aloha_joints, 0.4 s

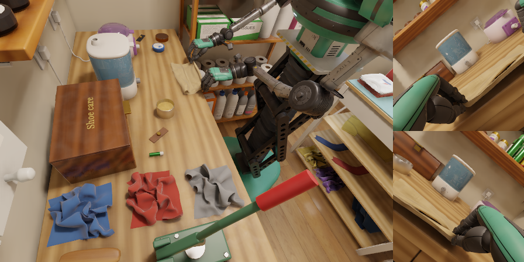R joints -39 42 0 105 53 5 -17, 355 -332 38, 50 8 -86, 85 14 50, 0, tips 15 42 126, 23 50 126, 3 47 126, -12 47 122, -28 49 109. L joints 22 5 -91 83 -47 -78 98, 341 -124 34, 51 -4 -86, -86 7 -51, 0, tips 17 -45 124, 27 -50 126, 6 -48 126, -13 -47 122, -28 -49 110. Torso joints 440. Base. Camera 596 574 614, -21 -59 -78, -97 22 10
[0.383, 0.095, -1.583, 1.445, -0.826, -1.355, 1.711, 0.00, 0.017, -0.045, 0.124, 0.027, -0.050, 0.126, 0.006, -0.048, 0.126, -0.013, -0.047, 0.122, -0.028, -0.049, 0.110, -0.685, 0.729, -0.004, 1.829, 0.919, 0.095, -0.290, 0.00, 0.015, 0.042, 0.126, 0.023, 0.050, 0.126, 0.003, 0.047, 0.126, -0.012, 0.047, 0.122, -0.028, 0.049, 0.109, 0.440, 0.000, 0.000, 0.000]

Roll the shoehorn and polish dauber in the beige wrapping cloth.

[0.484, 0.098, -1.385, 1.568, -0.371, -1.347, 1.379, 0.00, 0.018, -0.068, 0.112, 0.020, -0.036, 0.119, 0.005, -0.040, 0.122, -0.013, -0.047, 0.122, -0.028, -0.049, 0.110, -0.433, 0.515, 0.172, 1.954, 0.689, -0.686, -0.200, 0.00, 0.018, 0.073, 0.112, 0.019, 0.032, 0.118, 0.005, 0.040, 0.122, -0.012, 0.047, 0.122, -0.027, 0.049, 0.109, 0.440, 0.000, 0.000, 0.000]
